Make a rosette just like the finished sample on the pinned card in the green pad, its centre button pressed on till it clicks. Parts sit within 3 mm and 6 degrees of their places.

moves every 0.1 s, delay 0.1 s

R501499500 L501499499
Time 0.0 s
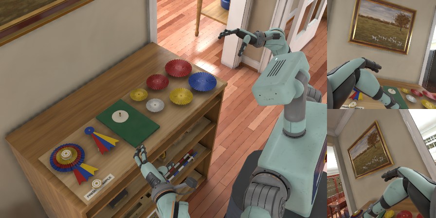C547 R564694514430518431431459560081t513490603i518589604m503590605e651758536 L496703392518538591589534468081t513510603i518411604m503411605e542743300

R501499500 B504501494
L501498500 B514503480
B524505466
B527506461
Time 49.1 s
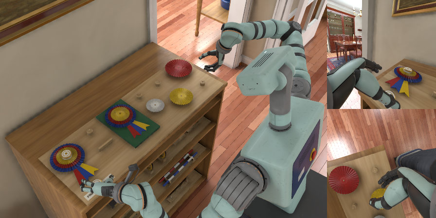C547 R543731533419553524551585485038t513514604i518565605m504565605e632702548 L445751401464559573593516533081t513508604i518415605m503413605e523790360

L498511505501499499500t500496500i500501500m500501500
L497515507t500487500i500507501m500503500
L497517507500500500500t500497500i500502500m500504500
L497515505t500492500i500506500m500504500
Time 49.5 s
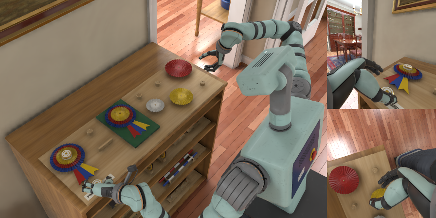C547 R543731533419553524551585485038t513514604i518565605m504565605e632702548 L444756404464559573593515534061t513496605i518424606m503422605e526792362

L498512504t500503499i500499499
L499509503t500503500m500501500
L500508502i500498500
L500506501
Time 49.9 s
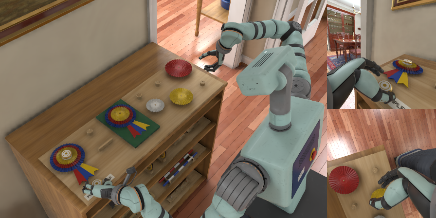C547 R543731533419553524551585485038t513514604i518565605m504565605e632702548 L443762406465559573593515533055t513494604i518427605m503426605e529794364

L500504501
hold
hold
L500500500
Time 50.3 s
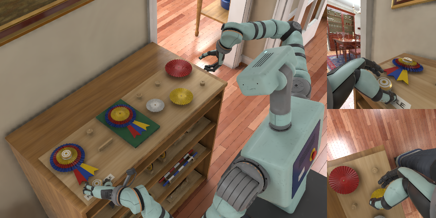C547 R544730533419553524551585485038t513514604i518565605m504565605e632702548 L443765406465559573593515533056t514495605i518426605m503426605e531794364

Lt498500499
Lt498498499i500502500m500503500
Lt498493500i500508500m500508500
Lt498488500i500512500m500512500
Lt498495500i500501500m500501500
Lt499491499i500503499m500501499
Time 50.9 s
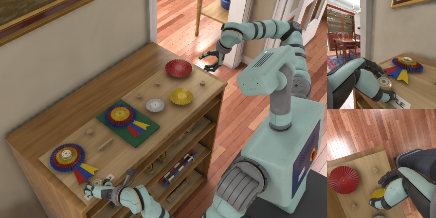C547 R543731533419553524551585485038t513514604i518565605m504565605e632702548 L443765407465559573593515533044t515490605i518434605m503433605e531794365

Lt500487498i500506499m500503499
Lt500486498i500509499m500505499
Lt500491499m500506500
Lt499497500i500501500
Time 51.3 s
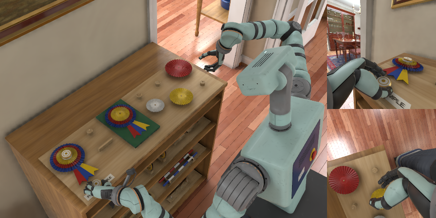C547 R543731533419553524551585485038t513514604i518565605m504565605e632702548 L443765407465559573593515533031t514480604i518440605m503433605e531794365

Lt499499500i500498500
L501498499
L501494499t499497499i500499500
L501488500t499497499i500499500m500504499
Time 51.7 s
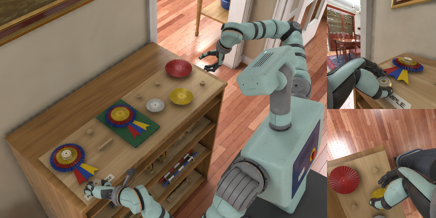C547 R543731533419553524551585485038t513514604i518565605m504565605e632702548 L443765406464559573593515533032t514482604i518440604m503434606e531794365

L500480500
L501475501t500495499i500501500m500504499
L502477507
L504481516500501500500
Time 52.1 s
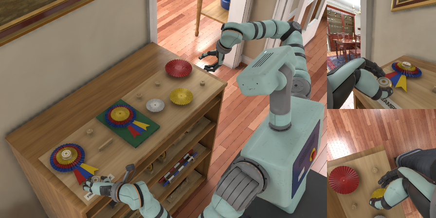C547 R543731533419553524551585485038t513514604i518565605m504565605e632702548 L443758407464559573593515533033t513483604i518440605m503435605e525792365

L506488530500502500500e490498524
L508495542500502500500e495501531
L510498548500503500500
L511498550501503500500t499494499m501505499
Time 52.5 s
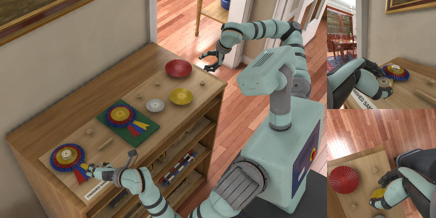C547 R543731533419553524551585485038t513514604i518565605m504565605e632702548 L444753419466559573594515532032t514482604i518441604m503435605e521791374

L511497551501503500500t500493499i500501500
L510497551500503500500t500491499i500502500m500506499
L510498550500503500500t500493499i500501500e498495527
L511498551501503501500t499495500i500499501m500506499e491492517
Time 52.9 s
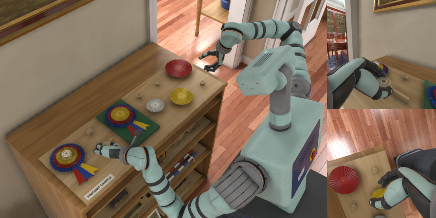C547 R543731533419553524551585485038t513514604i518565605m504565605e632702548 L448753442469559575595514528031t514482604i518442604m503435606e520790388

L511498551501503501500i500499500e490491517
L510498549500503500500t499495499e488489518
L509498548500503500500e487486517
L509498546500503500500t500496499i500499500m500505499e491487520
